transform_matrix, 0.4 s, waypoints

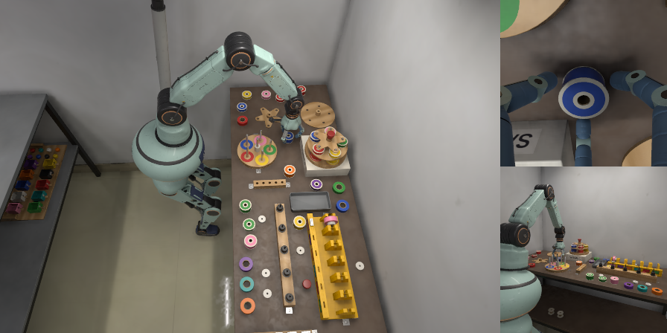R 483 35 29, 0 0 -100, 55 84 0, 62, tips 0 -39 146, 34 20 147, -34 19 147. Base. Camera 242 -947 1290, 3 54 -84, 100 -5 0
matrix: -0.837 0.548 0.000 0.483 0.548 0.837 -0.001 0.035 0.000 -0.001 -1.000 0.029; gripper: 0.062; thumb: 0.000 -0.039 0.146; index: 0.034 0.020 0.147; middle: -0.034 0.019 0.147
base: 0.000 0.000 0.000

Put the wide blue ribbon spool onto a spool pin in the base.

matrix: -0.837 0.548 0.002 0.483 0.548 0.837 -0.001 0.035 -0.002 0.000 -1.000 0.026; gripper: 0.056; thumb: 0.000 -0.035 0.146; index: 0.029 0.017 0.147; middle: -0.030 0.017 0.147
